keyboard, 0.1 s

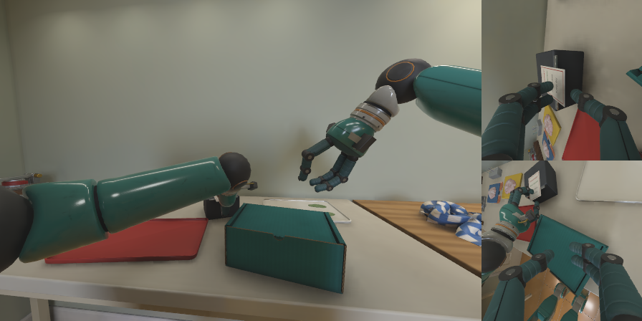R 162 76 362, -53 80 28, 85 48 22, 24, tips 0 -20 146, 12 19 147, -12 22 147. L -57 174 510, -18 53 83, 11 84 -52, 26, tips 0 22 145, 12 -21 147, -12 -21 147. Base. Camera 255, 0 9 100, 100 0 0

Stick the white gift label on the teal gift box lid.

R> x9 thumb 0 2 0 index 0 -2 0 middle 0 -1 0 L> x1
